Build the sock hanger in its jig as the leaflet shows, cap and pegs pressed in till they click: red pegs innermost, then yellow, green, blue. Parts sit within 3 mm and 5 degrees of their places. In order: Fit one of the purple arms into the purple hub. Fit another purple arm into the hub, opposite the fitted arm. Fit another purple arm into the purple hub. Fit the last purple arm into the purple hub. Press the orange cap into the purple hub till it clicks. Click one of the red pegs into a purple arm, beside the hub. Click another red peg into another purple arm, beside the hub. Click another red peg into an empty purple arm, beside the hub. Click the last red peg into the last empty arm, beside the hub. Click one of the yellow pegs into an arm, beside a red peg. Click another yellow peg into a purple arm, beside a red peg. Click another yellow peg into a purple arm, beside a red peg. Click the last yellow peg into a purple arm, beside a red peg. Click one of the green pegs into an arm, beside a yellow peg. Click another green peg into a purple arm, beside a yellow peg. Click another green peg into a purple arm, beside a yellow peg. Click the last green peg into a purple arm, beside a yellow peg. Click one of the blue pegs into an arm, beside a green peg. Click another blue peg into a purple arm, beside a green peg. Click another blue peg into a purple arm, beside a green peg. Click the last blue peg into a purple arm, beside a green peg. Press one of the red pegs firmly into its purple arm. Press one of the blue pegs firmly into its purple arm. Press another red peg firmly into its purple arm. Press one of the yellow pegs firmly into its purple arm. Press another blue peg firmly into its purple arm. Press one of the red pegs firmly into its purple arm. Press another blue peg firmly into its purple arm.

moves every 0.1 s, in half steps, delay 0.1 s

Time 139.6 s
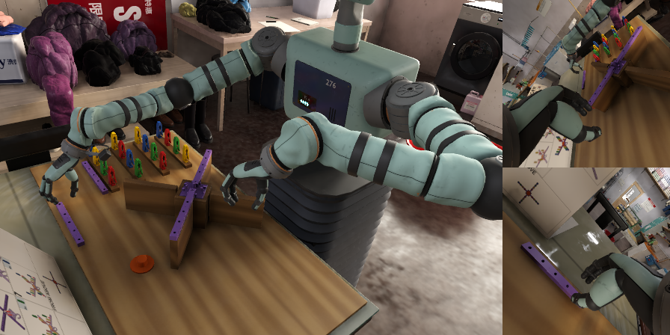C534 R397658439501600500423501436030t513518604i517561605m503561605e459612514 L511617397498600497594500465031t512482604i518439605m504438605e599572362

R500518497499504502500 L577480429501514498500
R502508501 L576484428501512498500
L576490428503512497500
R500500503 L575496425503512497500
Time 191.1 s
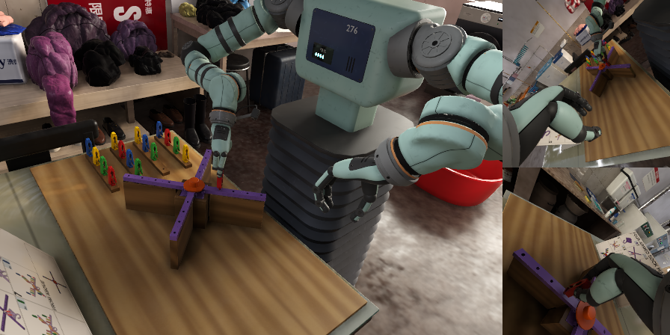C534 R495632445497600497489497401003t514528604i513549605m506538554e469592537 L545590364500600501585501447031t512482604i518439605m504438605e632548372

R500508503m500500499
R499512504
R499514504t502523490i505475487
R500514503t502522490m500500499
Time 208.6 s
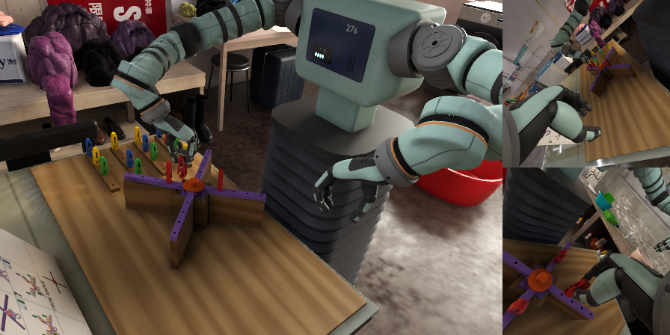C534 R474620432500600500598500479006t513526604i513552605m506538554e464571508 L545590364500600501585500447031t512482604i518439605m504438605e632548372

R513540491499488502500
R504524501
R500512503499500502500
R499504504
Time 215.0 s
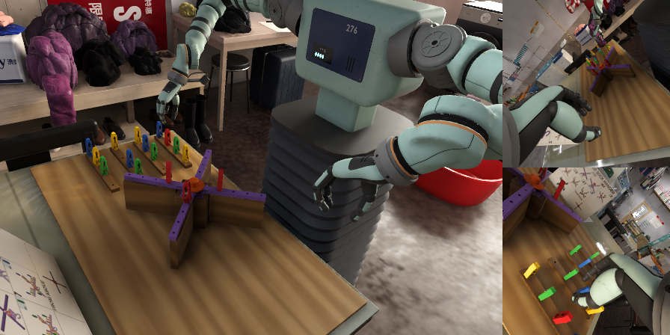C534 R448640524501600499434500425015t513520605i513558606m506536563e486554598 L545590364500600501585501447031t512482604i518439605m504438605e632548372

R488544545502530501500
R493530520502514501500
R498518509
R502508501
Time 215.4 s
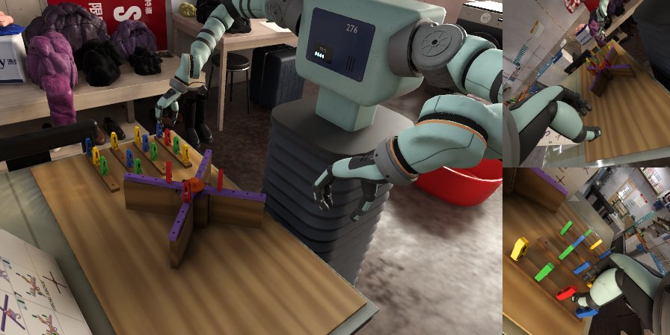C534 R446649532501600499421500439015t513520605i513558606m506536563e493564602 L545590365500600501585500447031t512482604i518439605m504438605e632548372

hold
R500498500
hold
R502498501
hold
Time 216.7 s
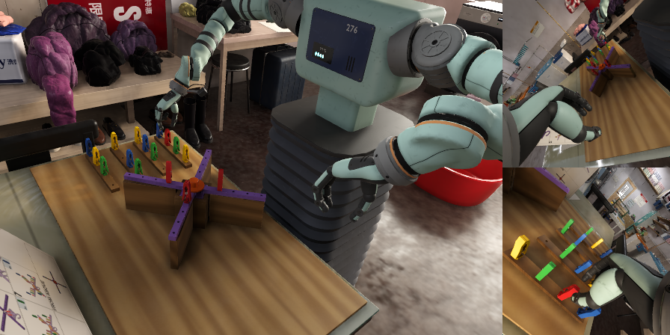C534 R446650532500600500421500439015t513520605i513558606m506536563e494566601 L545590364500600501585500447031t512482604i518439605m504438605e632548372

hold
R503506500
R503514500
R502520501
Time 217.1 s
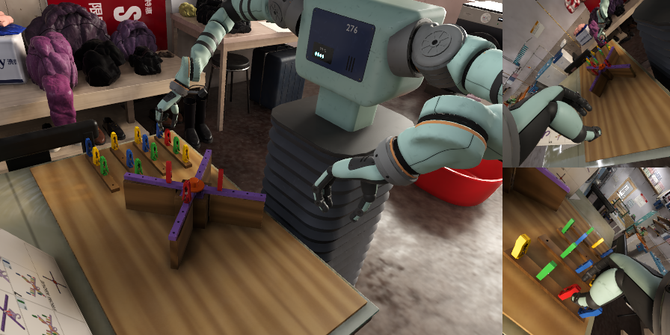C534 R446651532501600500421500439015t513520605i513558606m506536563e494567601 L545590364500600501585500447031t512482604i518439605m504438605e632548372

R502522501t500504500i500496500
R502518501t500506500i500494500
R502512501t500506500i500494500
R502506501t500505500i500493500
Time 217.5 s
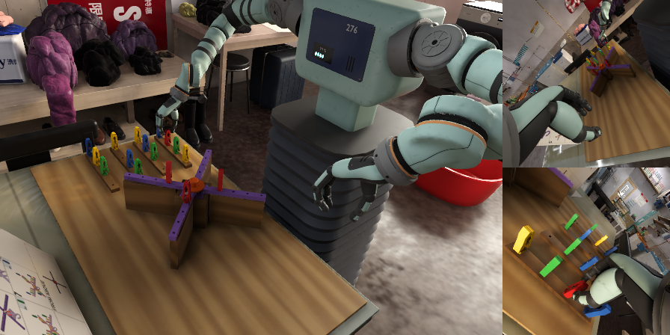C534 R446656532501600500421500439009t513524605i513554606m506536563e495572600 L545590364500600501585500447031t512482604i518439605m504438605e632548372

Rt500505500i501493500
R502500501t500503499i501496499
Rt500507498i501492497m500500498
Rt501511496i502489495m500500497
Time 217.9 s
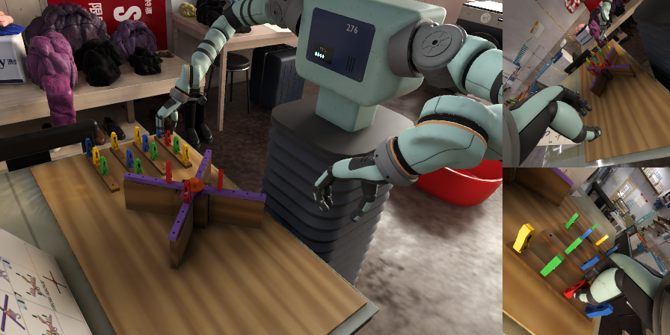C534 R446657532500600500421500439006t513525605i513552606m506536563e495573600 L545590364500600501585501447031t512482604i518439605m504438605e632548372

Rt501512496
R502496501t501510497m500500497
R502486501t501509497i501491497
R503474500t501508498i501492498m500500497
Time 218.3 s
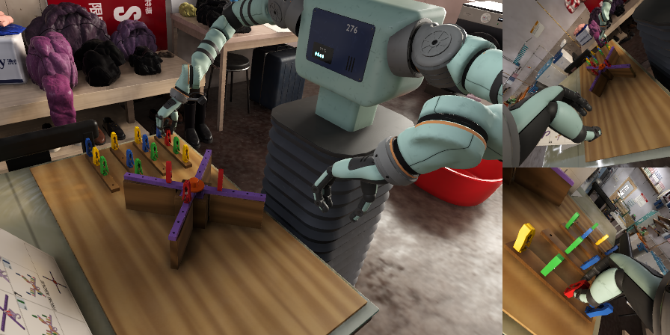C534 R446656532501600500421500439005t513526604i513551605m506536559e495573600 L545590364500600501585500447031t512482604i518439605m504438605e632548372

R504452495502496501500
R506432487500488500500t501508498m500500497
R516420472500472500500t501507498i501493498
R524418454500454500500m500500498
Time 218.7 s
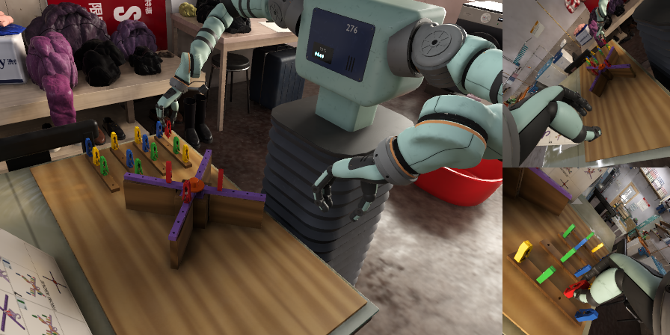C534 R447645530500600500426500433005t513526604i513551606m506536556e493564601 L545590364500600501585500447031t512482604i518439605m504438605e632548372

R530430444498444499500m500501498
R531442442498442499500
R530452441500442500500
R530460441500440500500
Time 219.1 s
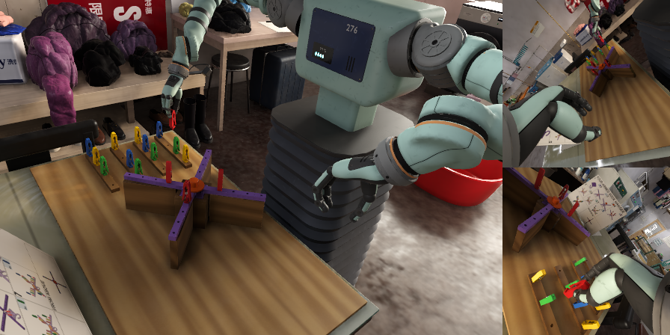C534 R453631517499600501459500409006t513526604i513551606m506537554e483545595 L545590364500600501585500447031t512482604i518439605m504438605e632548372

R533468441500438497500
R535474438500438497500
R535478438498438499500
R532480438498440499500
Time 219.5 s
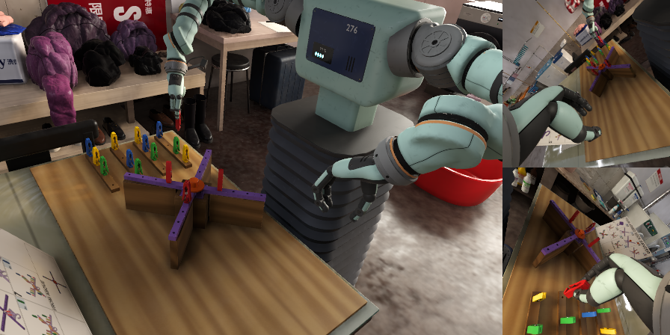C534 R460625504499600501504501400006t513526604i513551606m506537554e477546589 L545590364500600501585500447031t512482604i518439605m504438605e632548372

R532484438498440499500
R532488438498440499500
R531490440500440500500
R533492441500442500500
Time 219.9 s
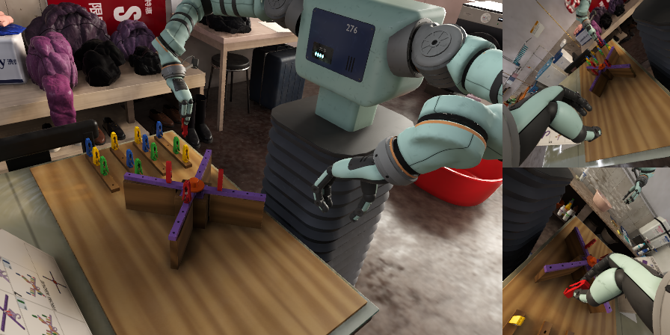C534 R467622490500600500549501413006t513526604i513551606m506537554e470559579 L544590364500600501585500447031t512482604i518439605m504438605e632548372

R533496441500442500500
R533498441500440500500
R533502441500440500500
R531506442500442500500
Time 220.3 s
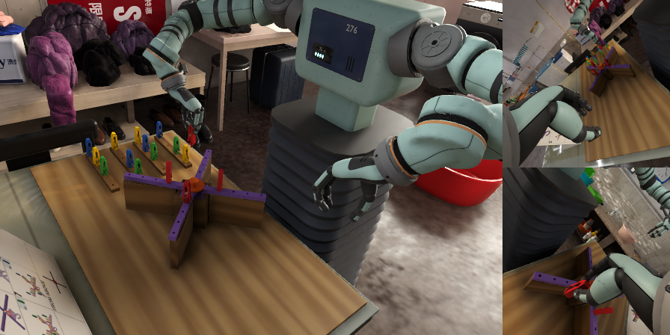C534 R474622476499600500583501445006t513526604i513551606m506537554e462568561 L545590364500600501585500447031t512482604i518439605m504438605e632548372

R530514444500446500500
R528520450499450502500
R522520466499464502500
R513518482500480503500
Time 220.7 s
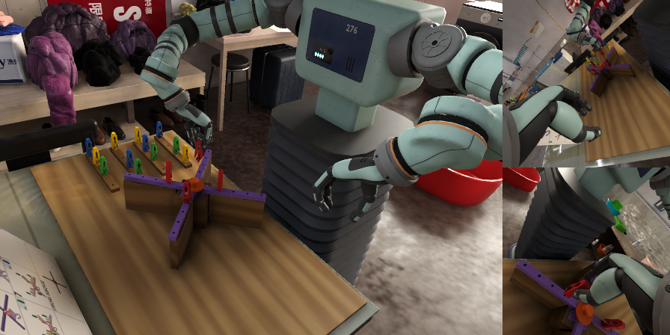C534 R480626464500600500598500482006t513526604i513551606m506537554e460574539 L545590364500600501585500447031t512482604i518439605m504438605e632548372

R505512494
R502506501500498500500
hold
R500500503
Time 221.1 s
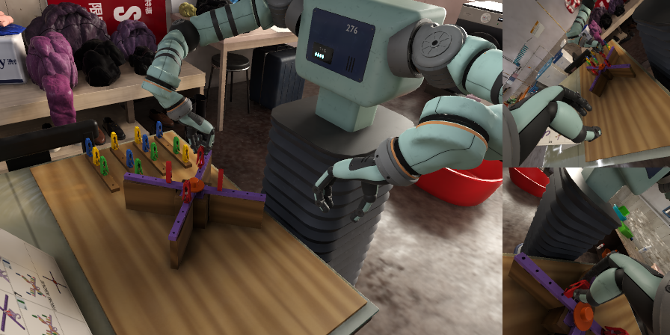C534 R481629463499600501599501488006t513526604i513551606m506537554e461576534 L545590364500600501585501447031t512482604i518439605m504438605e632548372

hold
hold
hold
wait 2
R499498504
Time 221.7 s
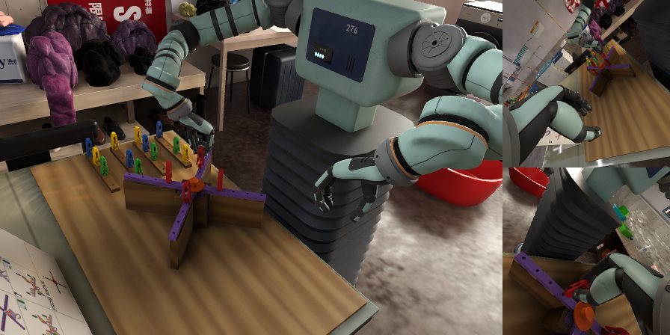C534 R481629463499600501599501488006t513526604i513551606m506537554e461576534 L545590364500600501585501447031t512482604i518439605m504438605e632548372

hold
hold
hold
R499502504497500497500
R499506504
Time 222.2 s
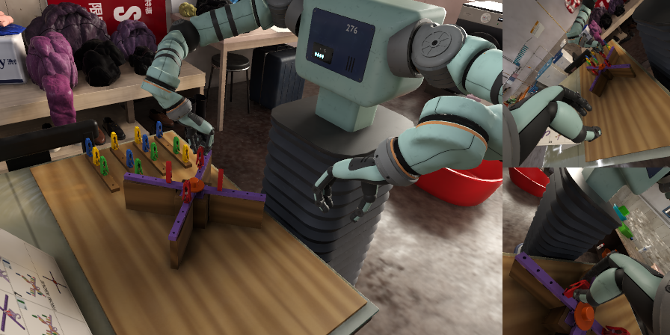C534 R481630463499600501599501488006t513526604i513551606m506537554e461576534 L545590364500600501585501447031t512482604i518439605m504438605e632548372

R499506504498500499500
R500504503498500499500
R502502501
R500502503
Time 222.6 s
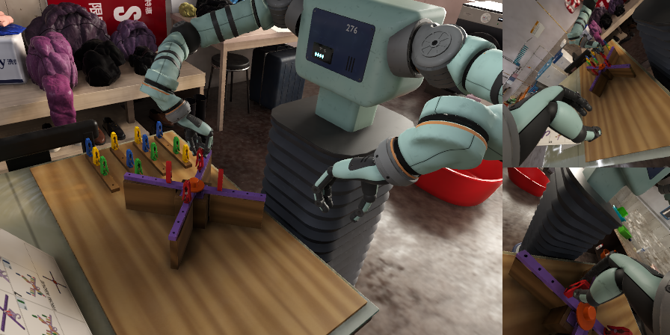C534 R480631463501600499599499488006t513526604i513551606m506537554e461578535 L545590364500600501585501447031t512482604i518439605m504438605e632548372

R500502503
hold
hold
Rt500508498i501492497m500500501
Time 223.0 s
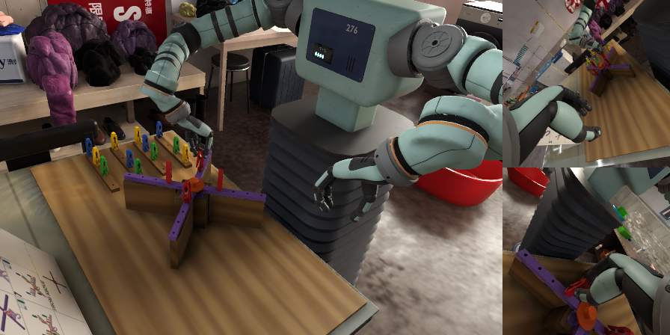C534 R480632463501600499599499488004t513528604i513550605m506537553e461578535 L545590364500600501585501447031t512482604i518439605m504438605e632548372

R499502502501500498500t502516494i503484493
R499506502503500497500t503525489i505475488
R499508502t503525489i505476488
R500510503m500500499
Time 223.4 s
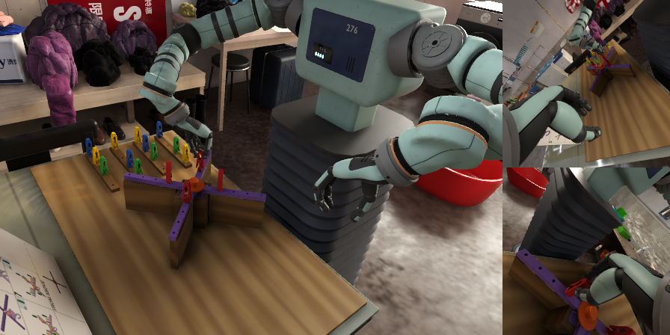C534 R480633463502600500599498488002t514529603i513549605m506537554e461578534 L545590364500600501585501447031t512482604i518439605m504438605e632548372

R500512503i505475487
R500514503
R500510503
hold
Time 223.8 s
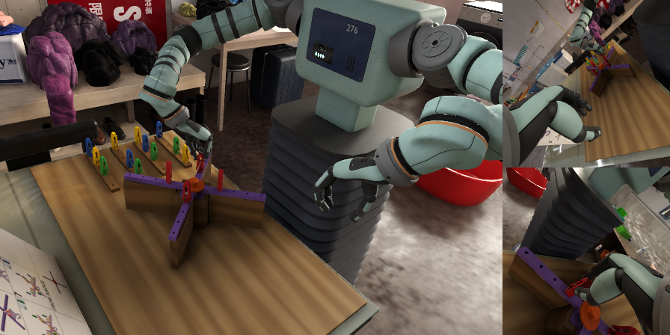C534 R480634463502600500599498488002t514529603i513550605m506537553e462579533 L545590364500600501585501447031t512482604i518439605m504438605e632548372

hold
R499504504t501515495i503484494
R499502504t500503499i500497499
R500498503t500499500i499500500
R500492503t500499500i499500500
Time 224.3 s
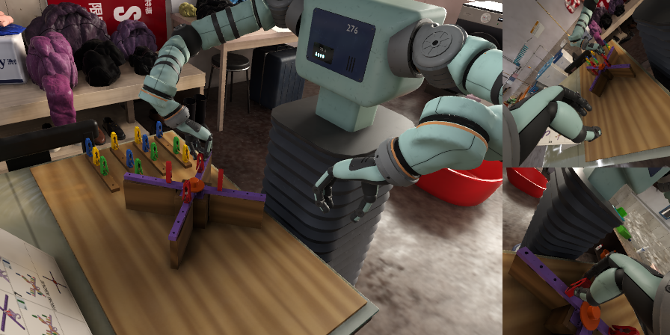C534 R480634463502600500599498488004t514528604i513552606m506537553e462579534 L545590364500600501585501447031t512482604i518439605m504438605e632548372

R500480503500500500500t500499500i500501500
R499466504500502500500t500499499i500501499
R492448512500510500500t500495500i500505499m500500502
R485438524500520500500t500494500m500498503
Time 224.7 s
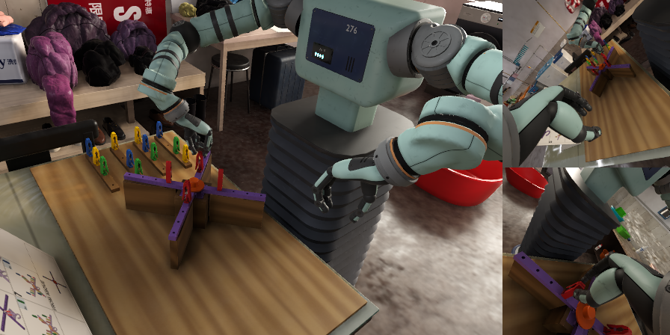C534 R480629463502600500599498486007t513526603i513553605m506537553e461577534 L545590364500600501585501447031t512482604i518439605m504438605e632548372

R469448542500536500500t500495501m499499506
R454462556500552500500m499499506
R448478563501558498500m500501505
R448490563501558498500m500500502
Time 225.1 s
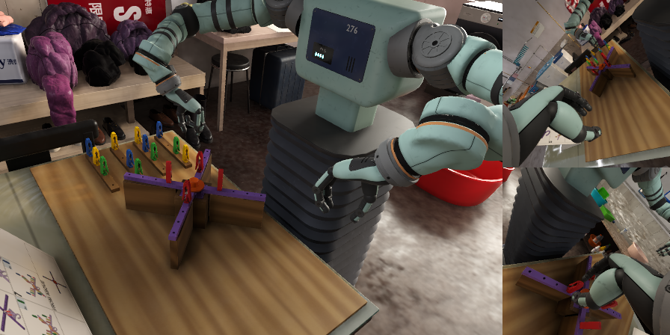C534 R472619473501600500589499455015t513520604i513559605m505536560e459569549 L545590364500600501585501447031t512482604i518439605m504438605e632548372

R449498562500558500500m500501502
R451502560499560502500
R451506560500560500500
R451510560500558500500
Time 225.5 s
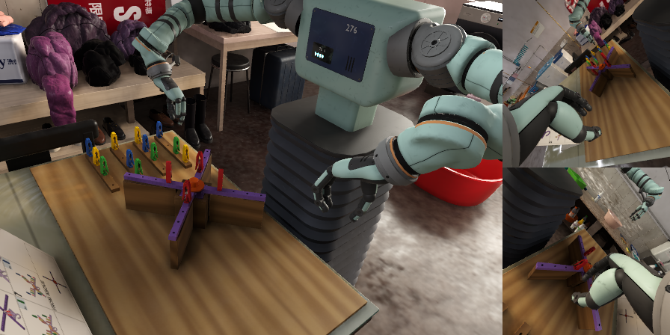C534 R460619486501600499560498420015t513520604i513559605m505537562e464563569 L545590364500600501585501447031t512482604i518439605m504438605e632548372

R451514560500558500500
R451516560502558501500
R451520560502558501500
R451522560499558502500
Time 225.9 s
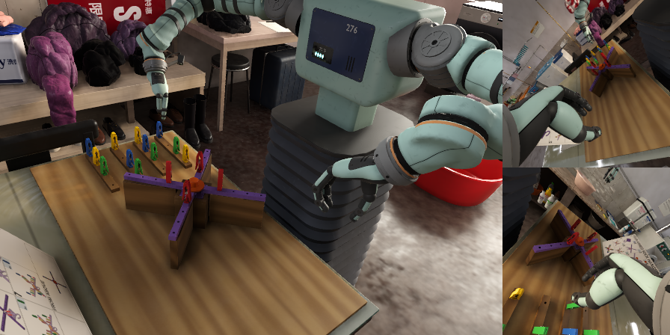C534 R448623499501600499519499402015t513520604i513559605m505537562e471556582 L545590364500600501585501447031t512482604i518439605m504438605e632548372

R451524560500558503500
R451526560502558501500
R452530562500560500500
R451534560502560501500
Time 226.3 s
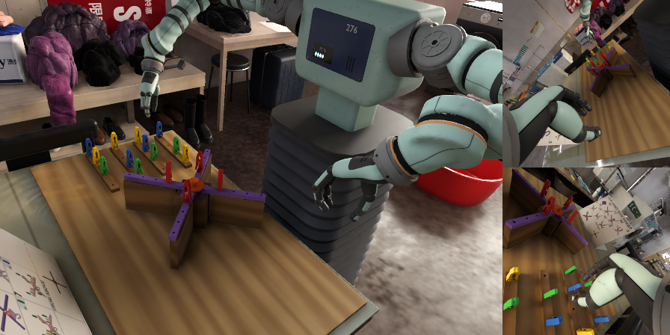C534 R437629513500600499473499404015t513520604i513559605m505537562e476550589 L545590364500600501585501447031t512482604i518439605m504438605e632548372

R451542560502558501500
R452546559502558501500
R454554556502554501500
R458558548502548501500
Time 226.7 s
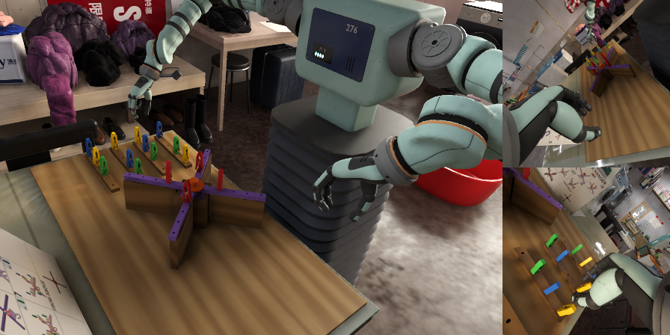C534 R426639526500600500434500425015t513520604i513559605m505537562e477551590 L545590364500600501585501447031t512482604i518439605m504438605e632548372

R475548532502532501500
R490532515502516501500
R496518505
R500508500
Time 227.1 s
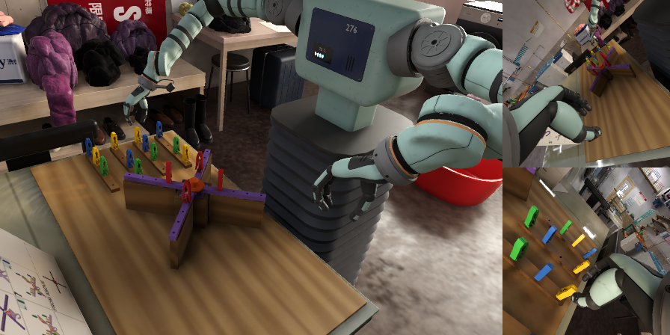C534 R421649532501600500420500440015t513520604i513559605m505537562e479561590 L544590365500600501585500447031t512482604i518439605m504438605e632548372

hold
R502500501
hold
hold
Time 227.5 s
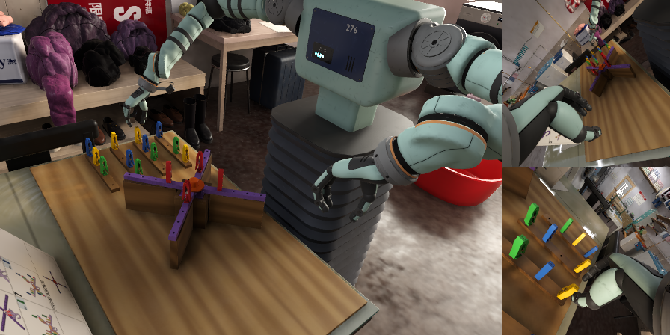C534 R421650532500600500420500440015t513520604i513559605m505537562e479563590 L545590364500600501585500447031t512482604i518439605m504438605e632548372

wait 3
R501496498
hold
R503498500
hold
hold
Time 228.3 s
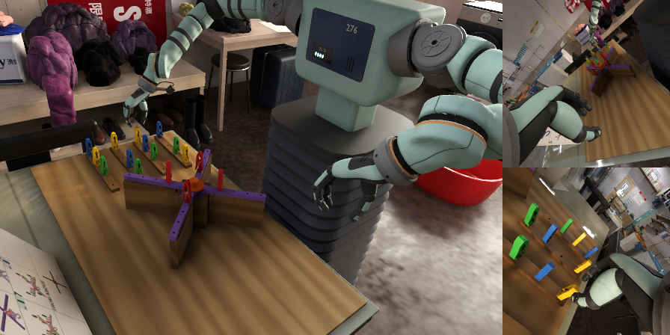C534 R421650531500600500420500440015t513520604i513559605m505537562e479563590 L545590364500600501585500447031t512482604i518439605m504438605e632548372

R503504500
R503514500
R504520501
R502522501t500503500i500499500
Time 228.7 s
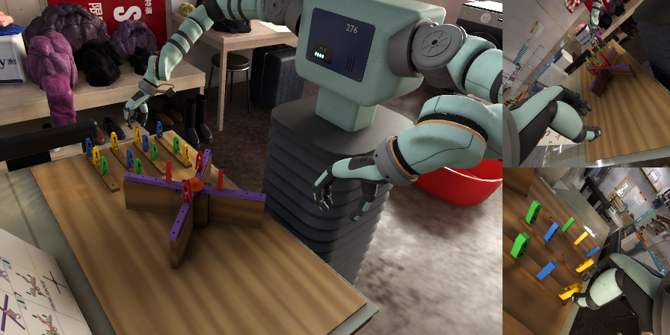C534 R421652531500600500420500440015t513520604i513559605m505537562e479565590 L545590364500600501585500447031t512482604i518439605m504438605e632548372

R502520501t500505500i500496500
R502512501
R502506501t500504500i500496500
Rt499504500i500496500
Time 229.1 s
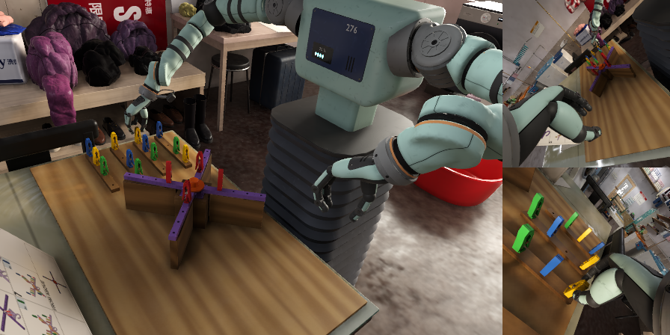C534 R421657531500600500420500440009t513524604i513555605m505537562e479568589 L544590364500600501585500447031t512482604i518439605m504438605e632548372

Rt499504500i500496500
R502498501t500502500i500498500
Rt501503499i501497499
Rt501507498i501493498m500500498
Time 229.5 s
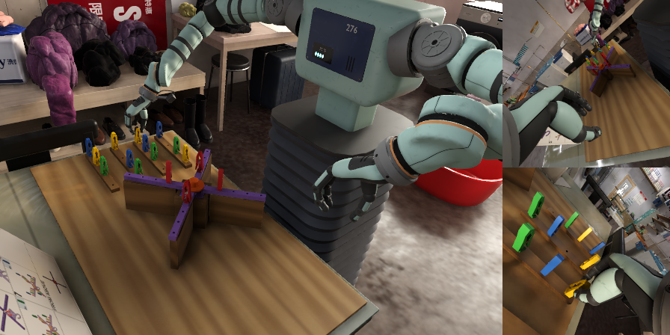C534 R421657531500600500420500440006t513526605i513553605m505537562e479569589 L545590364500600501585500447031t512482604i518439605m504438605e632548372

R502496501t501510497i501491497m500500497
R503486500t501508497
R503474500500498500500i501492498m500500497
R505452497500494500500t500508498i501493498
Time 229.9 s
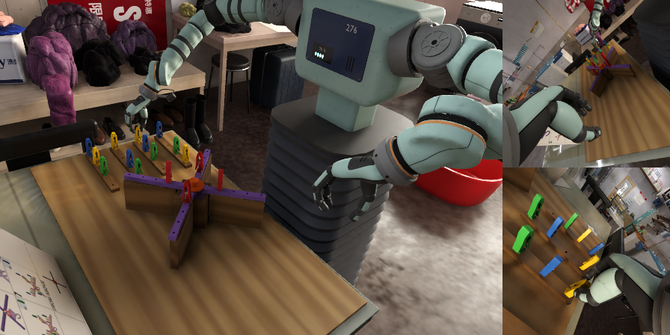C534 R421655531500600500420500439005t513527604i513552605m505537560e479568589 L544590364500600501585500447031t512482604i518439605m504438605e632548372

R512432489499488502500t500507498m500500497
R527420475500472500500
R541418462500456500500i501494498m500500497
R551428454498446499500
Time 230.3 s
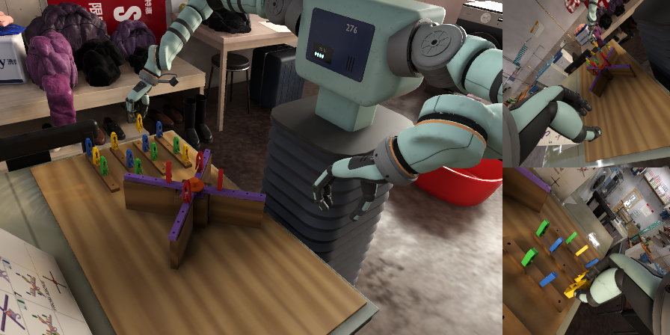C534 R425640527499600500431500427005t513527604i513552605m505537556e478555590 L545589364500600501585500447031t512482604i518439605m504438605e632548372

R554442449498442499500
R554454446498440499500
R554462446498438499500t501506499m500500499
R557468446498438499500
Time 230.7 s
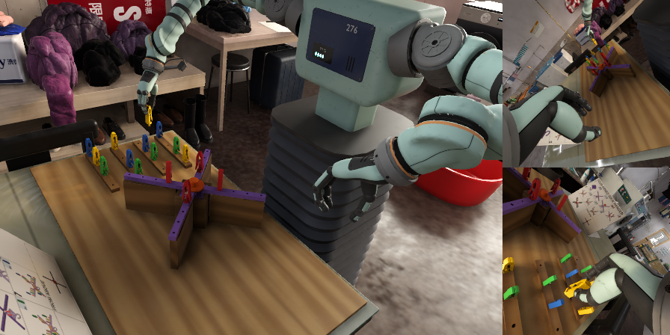C534 R436629516499600500469500405005t513527604i513553605m505537555e477545589 L545590364500600501585500447031t512482604i518439605m504438605e632548372

R556474448498440499500
R554478446500440497500
R556480445501438498500
R554484446500438500500
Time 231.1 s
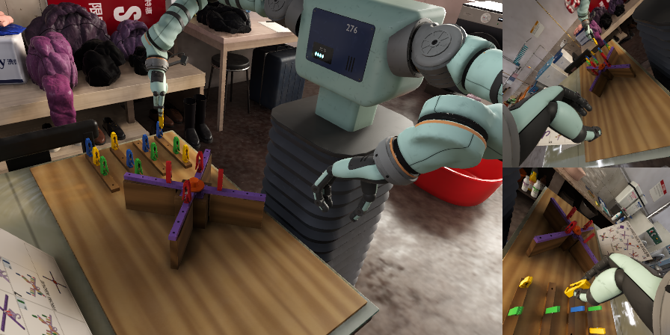C534 R448624505500600500515500401005t513527604i513553605m505537554e474549586 L545590364500600501585500447031t512482604i518439605m504438605e632548372

R553488448498440499500
R554490449498442499500
R554492449498442499500
R553496448500440500500
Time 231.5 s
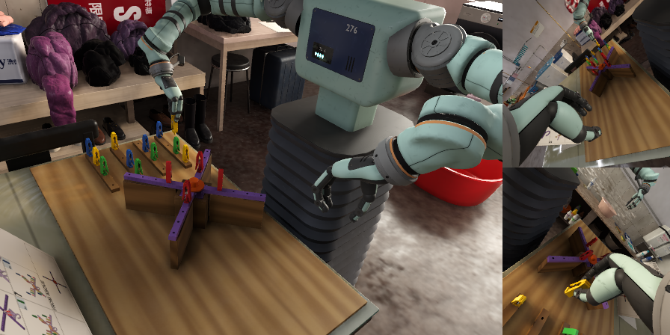C534 R460622493500600499558500418005t513527605i513553605m505537554e469558578 L545590364500600501585500447031t512482604i518439605m504438605e632548372

R554498449500440500500
R554502449500442500500
R553508448500442500500
R550514451500444500500
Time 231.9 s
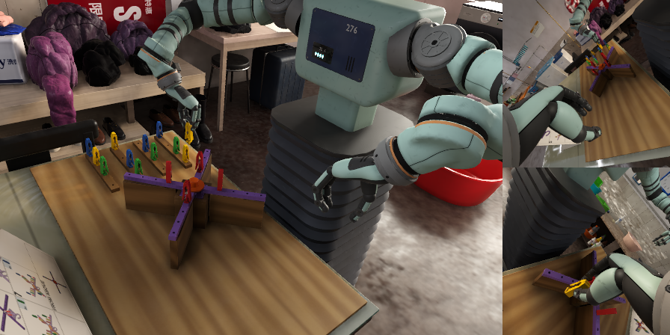C534 R472623481500600499588500453005t513527605i513553605m505537554e462567563 L545590364500600501585500447031t512482604i518439605m504438605e632548372

R547518458500450500500
R532520472500464500500
R520520486500480500500
R510512495500492500500
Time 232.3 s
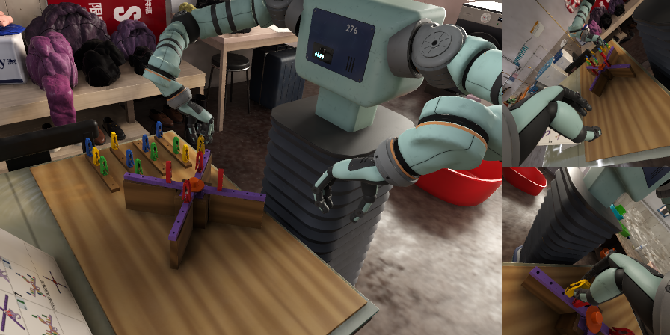C534 R480628472500600500599500485005t513527605i513553605m505537554e460573546 L545590364500600501585501447031t512482604i518439605m504438605e632548372

R503506500
R500502503
R500500503
hold
